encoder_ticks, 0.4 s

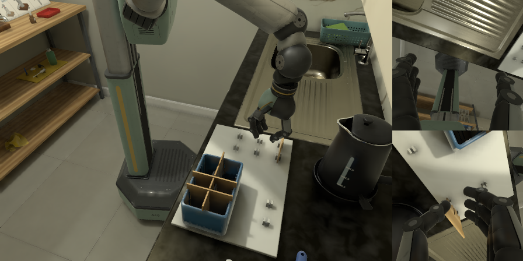R joints -30 133 -2 90 -54 42 -29, 463 -549 163, -9 7 -99, -78 62 11, 22, tips 0 -21 144, 23 18 146, 0 19 147, -23 19 146. L joints 144 -3 -118 86 -63 55 -91, 482 -61 342, 0 0 -100, 0 -100 0, 126, tips 0 76 145, 23 -74 147, 0 -74 147, -23 -74 147. Torso joints 744. Base. Camera 311 -1156 693, -6 75 -66, 100 7 -1
1709,3561,2027,3074,1438,2520,1719,22,0,-21,144,23,18,146,0,19,147,-23,19,146,3682,2011,706,3026,1335,2679,1017,126,0,76,145,23,-74,147,0,-74,147,-23,-74,147,744,0,0,2048

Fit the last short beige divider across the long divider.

1560,3630,2152,2998,1442,2528,1530,22,0,-21,144,23,18,146,0,19,147,-23,18,146,3683,2010,708,3025,1335,2680,1018,126,0,76,145,23,-74,147,0,-74,147,-23,-74,147,743,0,0,2048
